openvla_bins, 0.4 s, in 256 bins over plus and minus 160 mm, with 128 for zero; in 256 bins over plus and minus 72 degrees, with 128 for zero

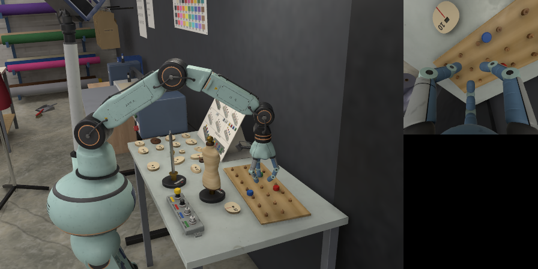R 228 162 1414, 3 94 35, 77 -24 59, 40, tips 0 -28 146, 25 14 147, -24 14 146. Base. Camera 782, -5 -93 -35

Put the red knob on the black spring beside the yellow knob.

173 127 183 128 116 123 72 128 128 128 128 128 128 128 128 128 128 128 128
